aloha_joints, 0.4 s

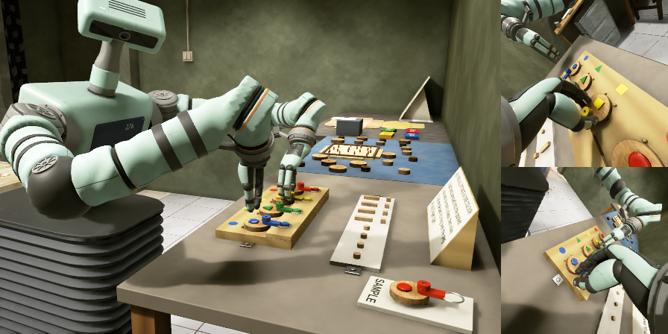R joints 84 56 -33 79 147 -118 -16, 594 -184 884, 0 0 -100, -17 98 0, 4, tips 13 31 104, 20 47 105, 5 48 105. L joints 95 49 -58 84 130 -82 -14, 595 44 839, 0 0 -100, 0 100 0, 25, tips 13 -21 104, 20 -58 105, 5 -58 105. Torso joints 91. Base. Camera 852 -848 1118, -36 91 -23, 93 37 1
[1.664, 0.860, -1.013, 1.474, 2.267, -1.427, -0.248, 0.31, 0.013, -0.021, 0.104, 0.020, -0.058, 0.105, 0.005, -0.058, 0.105, 1.471, 0.976, -0.572, 1.386, 2.572, -2.064, -0.286, 0.05, 0.013, 0.031, 0.104, 0.020, 0.047, 0.105, 0.005, 0.048, 0.105, 0.091, 0.000, 0.000, 0.000]

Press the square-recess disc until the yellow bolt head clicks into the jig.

[1.642, 0.851, -1.015, 1.467, 2.248, -1.415, -0.266, 0.31, 0.013, -0.021, 0.104, 0.020, -0.058, 0.105, 0.005, -0.059, 0.105, 1.474, 0.971, -0.575, 1.375, 2.572, -2.068, -0.290, 0.05, 0.012, 0.031, 0.104, 0.020, 0.048, 0.105, 0.005, 0.048, 0.105, 0.091, 0.000, 0.000, 0.000]
